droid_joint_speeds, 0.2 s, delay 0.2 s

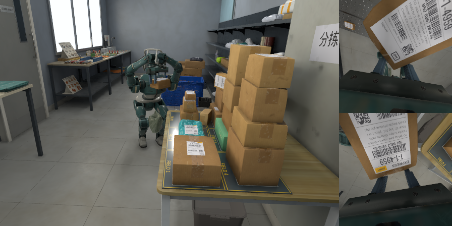R joints 126 18 -92 50 108 -109 -82, 548 -152 920, 17 4 -98, 87 46 17, 47. L joints 130 -5 -91 46 126 -115 43, 436 -38 914, -4 1 -100, -27 -96 0, 44. Torso joints 21. Base. Camera 2324 -664 1307, -88 33 -34, 34 94 3

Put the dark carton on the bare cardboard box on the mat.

[-0.01, -0.01, 0.00, -0.02, 0.00, 0.00, -0.01, 0.60, 0.00, -0.01, 0.00, -0.04, -0.01, -0.01, -0.02, 0.65, 0.000, 0.021, -0.015, 0.00]
